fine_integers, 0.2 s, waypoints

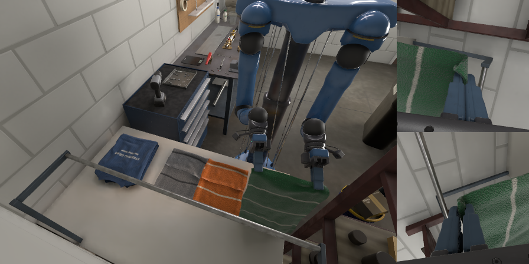R 627 -51 1273, 91 22 -34, -35 -2 -94, 9. L 628 151 1274, 93 17 -34, 34 0 94, 5. Base. Camera 1064 -111 1902, -63 -25 -74, -35 94 -2
62738,-5139,127302,-15401,13024,-8388,883,62827,15120,127387,14046,15790,11690,459,0,0,0

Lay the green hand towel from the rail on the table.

60957,-5079,125376,-15601,13483,-8245,613,61055,15172,125431,14520,16055,11290,0,0,8,4
